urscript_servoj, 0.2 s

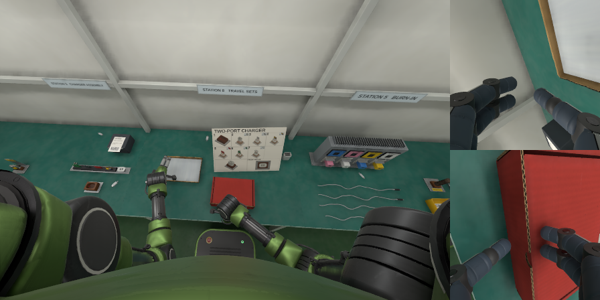R joints -53 -15 96 8 -87 53, 299 -5 76, 50 -1 -86, 86 -1 50, 33, tips 0 -25 145, 12 26 147, -12 25 146. L joints 21 -12 91 -11 -48 -29, 521 365 137, 90 6 -43, -41 43 -81, 20, tips 0 19 146, 12 -18 147, -12 -18 147. Torso joints 804. Base. Camera 99 3 1014, 51 2 -86, 5 -100 0
servoj([-0.9185, -0.2565, 1.6762, 0.1354, -1.5231, 0.9238]) # right
rq_move(187) # right
set_thumb([0.000, -0.025, 0.145]) # right
set_index([0.012, 0.026, 0.147]) # right
set_middle([-0.012, 0.025, 0.146]) # right
servoj([0.3631, -0.2128, 1.5933, -0.1935, -0.8451, -0.5068]) # left
rq_move(215) # left
set_thumb([0.000, 0.019, 0.146]) # left
set_index([0.012, -0.018, 0.147]) # left
set_middle([-0.012, -0.018, 0.147]) # left
set_torso([0.804])
set_base([0.000, 0.000, 0.0000])

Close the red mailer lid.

servoj([-0.9129, -0.2812, 1.7527, 0.1426, -1.5755, 0.9285]) # right
rq_move(193) # right
set_index([0.012, 0.022, 0.146]) # right
set_middle([-0.012, 0.022, 0.146]) # right
servoj([0.5490, -0.0359, 1.4760, 0.0619, -1.0574, -0.6766]) # left
rq_move(214) # left
set_index([0.012, -0.019, 0.147]) # left
set_base([0.000, 0.000, 0.0001])
